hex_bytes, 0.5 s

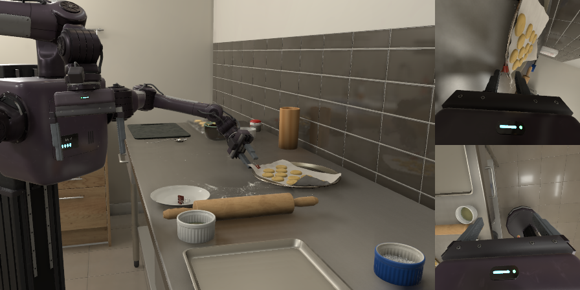R -251 195 803, 10 99 -13, -96 6 -27, 110. L 132 384 1462, 44 49 -76, 39 -86 -33, 33. Camera 414, 0 22 98, 100 -1 0

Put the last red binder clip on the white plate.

80680080680080080300080A7C58297FE7F380DFF8
